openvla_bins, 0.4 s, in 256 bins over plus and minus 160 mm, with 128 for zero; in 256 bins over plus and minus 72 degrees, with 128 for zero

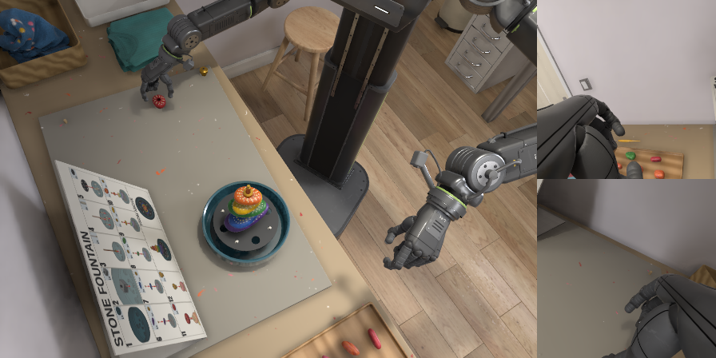R -312 -234 1201, -4 66 75, -96 19 -22, 36, tips 13 6 105, 13 72 105, 5 36 63, -8 34 56, -17 33 50. L 200 127 733, -56 51 65, 28 -62 73, 20, tips 13 -16 91, 14 -62 91, 5 -37 62, -9 -34 56, -18 -33 50. Base. Camera 1068, 7 -47 -88

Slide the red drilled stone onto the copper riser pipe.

119 119 156 132 139 143 115 128 128 128 128 128 128 128 128 128 128 128 128 128 128 128 128 128 128 128 128 128 65 128 128 128 128 128 128 128 128 128 128 128 128 128 128 128 128 128 128
